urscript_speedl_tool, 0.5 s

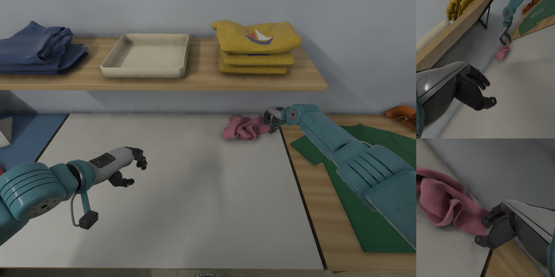R 256 581 560, -2 99 12, -17 -12 98, 31, tips 15 24 124, 21 70 125, 4 70 125. L -192 448 259, 13 97 23, -48 26 -84, 31, tips 15 -24 124, 21 -70 125, 4 -70 125. Base. Head 0 50. Camera 606, 0 76 65, 100 0 0

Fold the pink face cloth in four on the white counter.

speedl(in_tool([0.001, -0.001, 0.007, 0.00, 0.00, 0.00]), a=5) # right
rq_move(172) # right
set_thumb([0.000, 0.000, 0.000]) # right
set_index([0.000, 0.000, 0.000]) # right
set_middle([0.000, 0.000, 0.000]) # right
speedl(in_tool([0.000, 0.000, 0.000, 0.00, 0.00, 0.00]), a=5) # left
rq_move(169) # left
set_thumb([0.000, 0.000, 0.000]) # left
set_index([0.000, 0.000, 0.000]) # left
set_middle([0.000, 0.000, 0.000]) # left
set_base([0.000, 0.000, 0.000])
set_head([0.00, 0.00])
